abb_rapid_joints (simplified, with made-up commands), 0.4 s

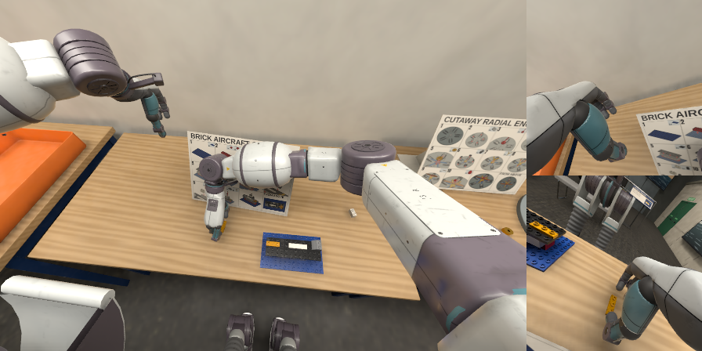R joints 80 4 -102 86 -77 77 84, 393 201 23, 0 0 -100, -100 9 0, 33, tips 23 21 137, 24 95 139, 9 54 92. L joints 121 79 -108 129 55 -75 76, 589 386 350, 0 0 -100, -93 -36 0, 69, tips 21 -13 153, 30 -103 155, 6 -102 154. Torso joints 529. Base. Camera 150 9 734, 58 7 -81, 12 -99 0
T_ROB_R: MoveAbsJ [80.1,4.0,-102.0,86.4,-77.2,77.1,84.1], v10, fine, tool0;
T_ROB_R: g_MoveTo 32.8;
T_ROB_R: Set_thumb [23.4,21.2,137.5];
T_ROB_R: Set_index [23.6,94.9,139.1];
T_ROB_R: Set_middle [8.9,53.9,92.4];
T_ROB_L: MoveAbsJ [121.1,79.1,-108.1,128.9,54.6,-75.0,76.2], v10, fine, tool0;
T_ROB_L: g_MoveTo 68.6;
T_ROB_L: Set_thumb [21.3,-13.2,153.2];
T_ROB_L: Set_index [30.0,-102.6,154.7];
T_ROB_L: Set_middle [5.7,-102.0,154.4];
Set_torso [528.6];
Set_base [0.0,0.0,0.0];

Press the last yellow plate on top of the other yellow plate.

T_ROB_R: MoveAbsJ [80.0,4.3,-102.0,86.5,-77.4,76.6,84.3], v10, fine, tool0;
T_ROB_R: g_MoveTo 32.4;
T_ROB_R: Set_thumb [23.1,21.7,137.4];
T_ROB_R: Set_index [23.6,95.1,139.1];
T_ROB_R: Set_middle [8.9,53.9,92.5];
T_ROB_L: g_MoveTo 68.3;
T_ROB_L: Set_thumb [21.5,-13.5,153.2];
T_ROB_L: Set_middle [5.7,-101.7,154.4];
Set_base [0.1,0.1,0.0];
